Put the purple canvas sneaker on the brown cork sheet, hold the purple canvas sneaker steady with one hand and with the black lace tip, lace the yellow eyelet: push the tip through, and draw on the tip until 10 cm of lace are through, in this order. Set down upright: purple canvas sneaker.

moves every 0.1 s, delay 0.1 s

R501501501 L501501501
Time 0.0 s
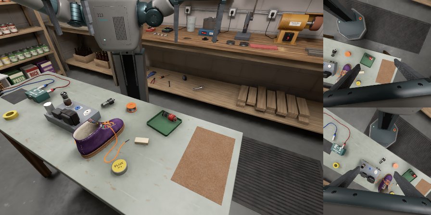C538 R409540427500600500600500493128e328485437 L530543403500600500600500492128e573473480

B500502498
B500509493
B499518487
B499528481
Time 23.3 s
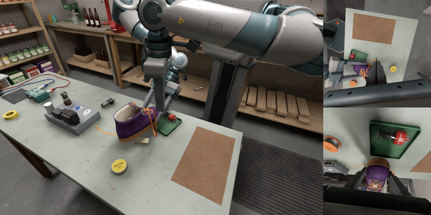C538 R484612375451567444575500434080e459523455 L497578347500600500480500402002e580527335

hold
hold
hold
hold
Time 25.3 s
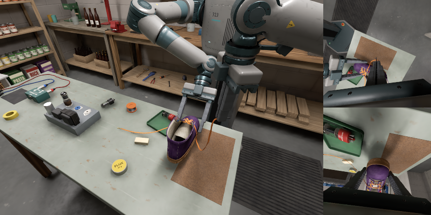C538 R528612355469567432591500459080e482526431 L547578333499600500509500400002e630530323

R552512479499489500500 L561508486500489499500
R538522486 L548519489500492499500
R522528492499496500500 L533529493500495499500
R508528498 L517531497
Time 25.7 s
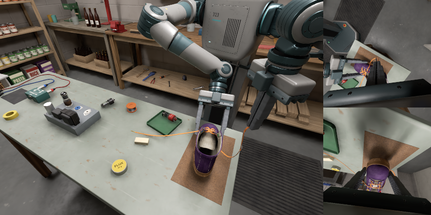C538 R543618349476567430595500468080e491532425 L566584328500600500519500402002e648533325

R501523500 L506527500
R500518502 L501521501
R501513502 L500515502e502502500
R501508502e502503499 L501509501
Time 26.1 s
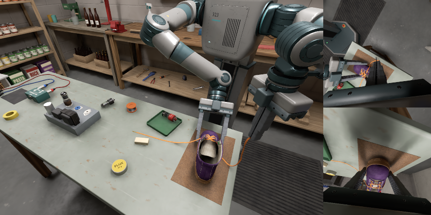C538 R544626348477567429595500469080e492538424 L567592328501600500520500402002e651537326

Re502499499
Le500500500
hold
hold
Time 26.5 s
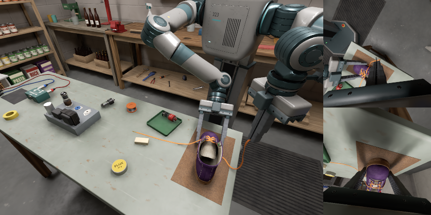C538 R544627348476567429595500469080e493538424 L567593328500600500520500402002e651536326

hold
hold
hold
L499500503
hold
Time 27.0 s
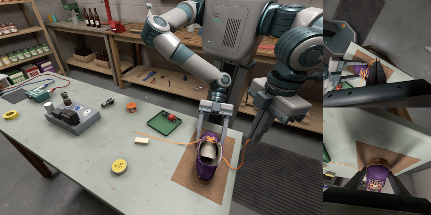C538 R544627348477567429595500469080e493538424 L567593328500600500520500402002e651536326

hold
hold
hold
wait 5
R500500501500500500522 L492495506500507501500
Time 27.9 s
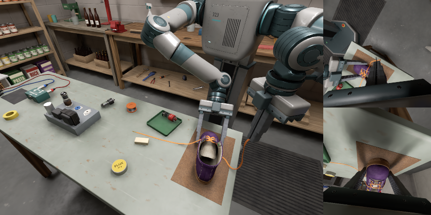C538 R544627348476567429595500469080e493538424 L567593328500600500520500402002e651536326

L484490511500514501500
L478486515499520500500
L476486515499521500500
L476486515500521500500
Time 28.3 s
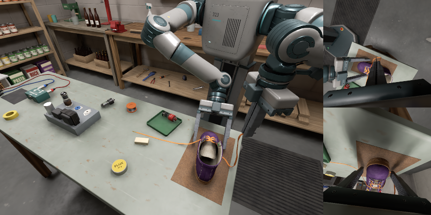C538 R544627348476567429595500469102e493538424 L560589332500600500500500400002e644535324

L476486515500521500500
L477486515500521500500
L477486515500521500500
L477486515500521500500
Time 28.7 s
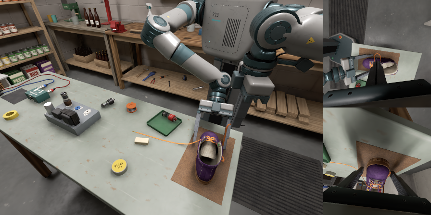C538 R544627348476567429595500469102e493538424 L552584337500600500474500404002e634533323

L476486515500521501500
L477486515500521501500
L479487514500519501500
L485491510499513500500
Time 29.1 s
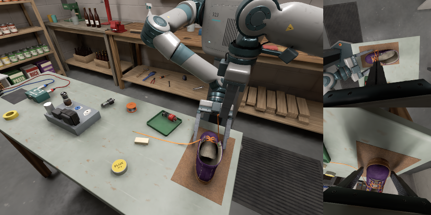C538 R544627348476567429595500469102e493538424 L544579342499600500450500413002e625531323

L492496506
hold
hold
hold
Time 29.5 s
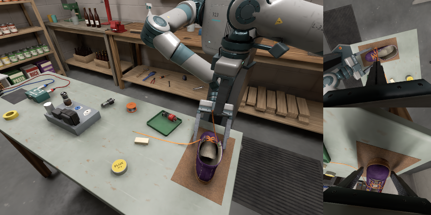C538 R544627348476567429595500469102e493538424 L542578343499600499445499416002e622531323

hold
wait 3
R500500501500500500460 L492508505499502498500
R500501501500500500460 L484517509498505497500e476499502
R500501501500500500460 L475526513496507495500e463494504
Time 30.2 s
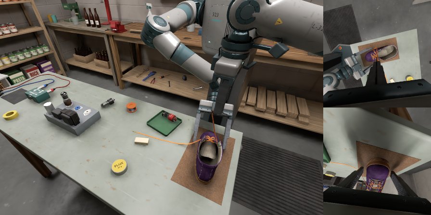C538 R544626348476567430595500469083e493538424 L541579343500600499444500417002e619531324

R499501502500500500490 L470529514495508494500e457493506
R500501502500500500490 L469532515495508494500
R499501502500500500490 L468532516495509494500
L468532516495509494500
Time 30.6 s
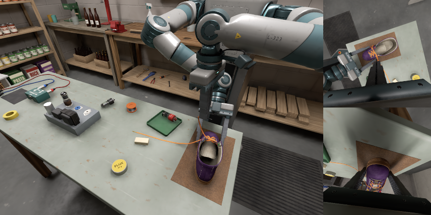C538 R544626348476567429595500469080e493538424 L530590348508599494436500423002e603531326

L469531515495508494500
L472528514495507495500
R500501501 L477523512496506496500
L486514508
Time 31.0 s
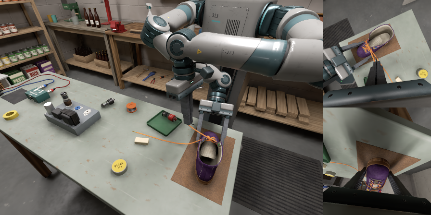C538 R544626348477567429595500469080e493538424 L520601353515598487429501429002e587535331

hold
L499502502
hold
hold
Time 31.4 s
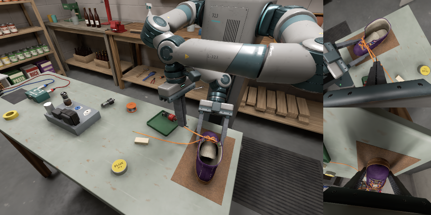C538 R544626348477567429595500469080e493538424 L517603354515598485428501431002e585536332

hold
hold
hold
L504502500503502506500
L508503500507503512500
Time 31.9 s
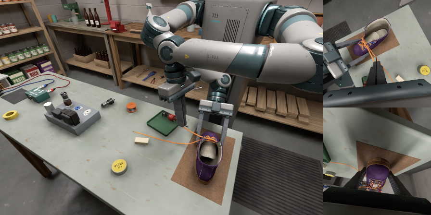C538 R544626348477567429595500469080e493538424 L517603354515598485428501431002e586536332

L511504499510504516500
L511503499511504517500
L511503499510504517500e554511488
L510503500510504517500
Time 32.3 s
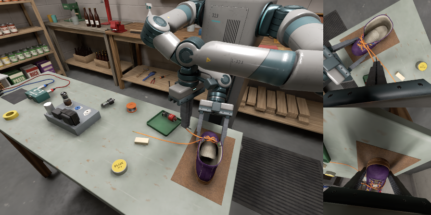C538 R544626348477567429595500469080e493538424 L521604353496600496425495434002e605541326

L511502500510505517500
L511503500511505517500
L511502499511504518500
L510502499510504517500
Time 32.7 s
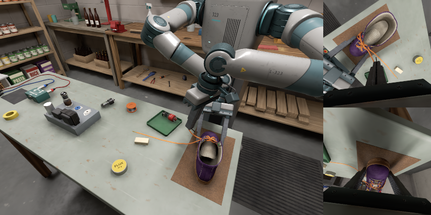C538 R544626348477567429595500469080e493538424 L524605353476597510423487438002e625546324

L510502498509503515500
L510502496507503512500
L509503494
L508505493
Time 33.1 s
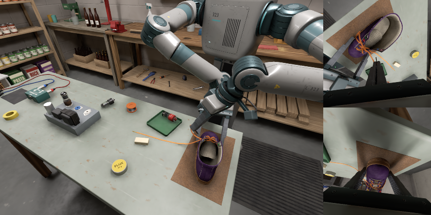C538 R544626348477567429595500469080e493538424 L528606351460589521423480439002e640550325

L507505494
L505505494
L504503496500500500500
hold
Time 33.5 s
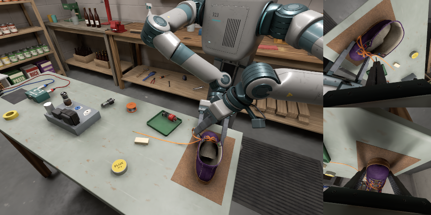C538 R544626348477567429595500469080e493538424 L530607349459589522423480439002e643550326

hold
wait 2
L501501501
L502502499
L502502499500500501500
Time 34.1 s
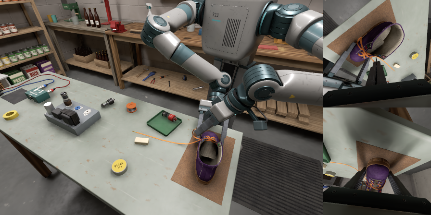C538 R544626348477567429595500469080e493538424 L531608348459589522423480439002e643550326

L502502498
L502502499
L502502499
L501502499
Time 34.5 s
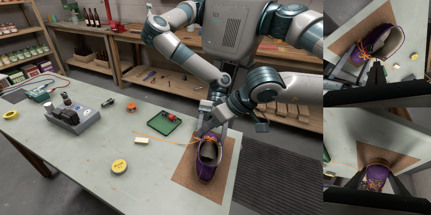C538 R544626348477567429595500469080e493538424 L532608347458588522424479439002e645551326

L501502498
L501501498
L502501499499500499500
L502502500497500498500
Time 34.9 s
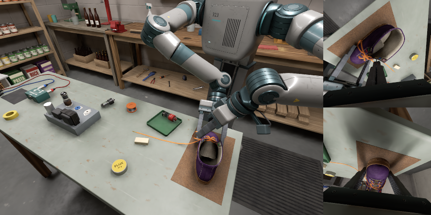C538 R544626348477567429595500469080e493538424 L532609346458588522424479439002e645551326

L501503500495500496500
L500503500492500495500
L500503500491500494500
L501503501490500493500
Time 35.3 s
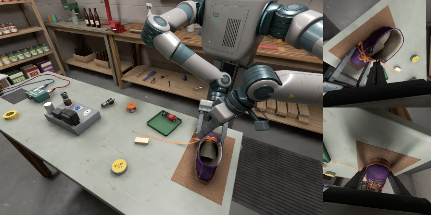C538 R544626348477567429595500469080e493538424 L532610346463592515422478441002e641550325

L501503500489500493500
L500503501489500493500e478493497
L500503501489500493500
L500502501490500493500
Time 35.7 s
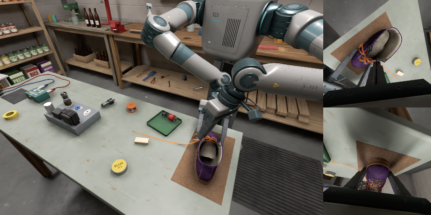C538 R544626348477567429595500469080e493538424 L533611346471596502421477444002e635548324

L501502501491500494500
L500502501493500495500
L500502500494500496500
hold
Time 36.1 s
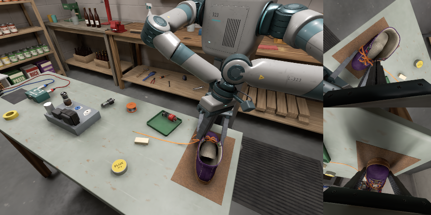C538 R544626348477567429595500469080e493538424 L533611345477597493419477446002e629547324

L500501501
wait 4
L500501501
L500502501
hold
hold
hold
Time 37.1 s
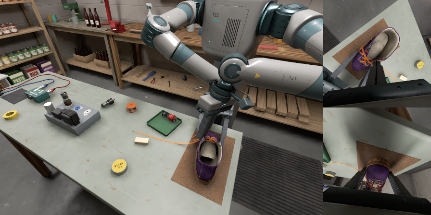C538 R544626348477567429595500469080e493538424 L533611345478597492419477446002e628547324

L500501501
hold
hold
L500500501500500500510
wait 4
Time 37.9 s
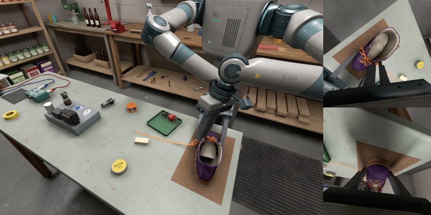C538 R544626348477567429595500469080e493538424 L533611345478597492419477446012e628547324

hold
hold
hold
hold
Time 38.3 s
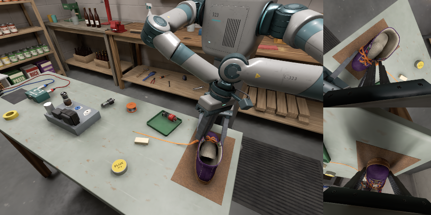C538 R544626348477567429595500469080e493538424 L533611345478597492419477446012e628547324

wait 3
L501498501
L502496502
L506492503
L510490503501500499500
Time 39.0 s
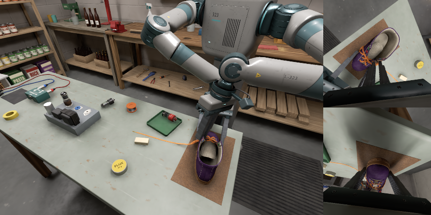C538 R544626348477567429595500469080e493538424 L533610345478597492419477446012e629546324

L513489500506499497500
L514489496513499494500
L514489493518499491500
L512489491520499491500
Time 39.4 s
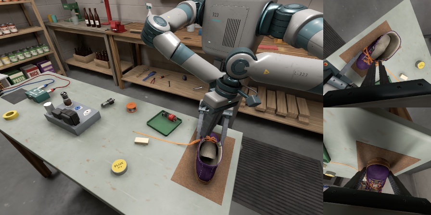C538 R544626348477567429595500469080e493538424 L538606344483598501419486444012e632544324

L509492490520499491500
L506495489520499491500
L501501488520499490500
L497507488520499490500e471506501
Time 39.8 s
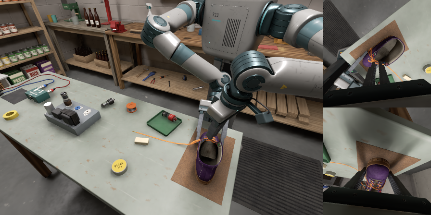C538 R544626348477567429595500469080e493538424 L541603340494596526419511442012e628544324

L494511489520499490500e464508502
L494512491519499491500
L496513497513499493500
L497515503
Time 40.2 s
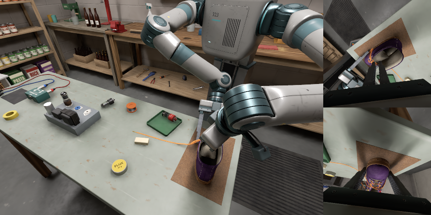C538 R544626348477567429595500469080e493538424 L539607336505587549422534447012e617548325

L499513507502500499500
L499510508
L499507508
L498505507499500500500
